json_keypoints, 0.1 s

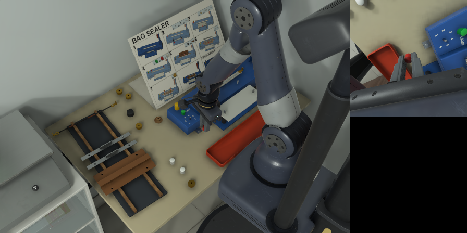R 346 1 93, 0 1 -100, 96 -29 -1, 15. Base. Camera -176 714 1185, 44 -47 -76, -73 -68 0
{"arm": {"points": [346.9, -0.7, 213.0, 329.9, 5.6, 93.1, 363.1, -4.4, 92.9]}, "base": [0.0, 0.0, 0.000]}

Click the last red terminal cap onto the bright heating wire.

{"arm": {"points": [362.9, -53.9, 217.7, 352.9, -51.0, 97.8, 371.9, -57.1, 97.7]}}
